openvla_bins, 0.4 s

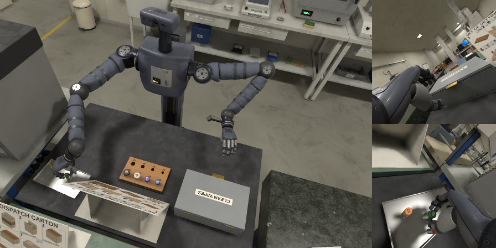R -617 262 1233, -6 64 77, -96 17 -22, 22, tips 15 27 124, 24 64 125, 7 65 125, -10 40 66, -21 39 60. L 199 152 1248, -9 99 8, 0 -8 100, 50, tips 15 -15 124, 21 -79 126, 4 -79 125, -12 -80 122, -27 -82 110. Base. Camera 2005, 6 -63 -77

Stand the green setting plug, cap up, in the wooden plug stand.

128 128 128 128 128 128 44 128 128 128 128 127 128 128 125 128 128 128 128 128 128 128 128 128 128 128 128 128 131 128 128 128 128 128 128 128 128 128 128 128 128 128 128 128 128 128 128
